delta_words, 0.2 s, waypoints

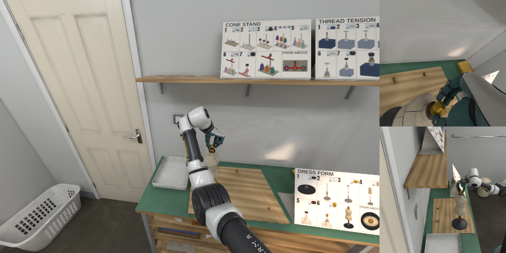R 120 392 557, 0 100 0, 84 0 54, 24, tips 15 27 125, 23 66 125, 6 66 125, -10 40 59, -22 40 54. Base. Camera 789, 0 44 90, 100 0 0

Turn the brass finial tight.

R near 1 ccw 28 open 1t500500500i500500500m500501500r500500500l500500500 B500500500
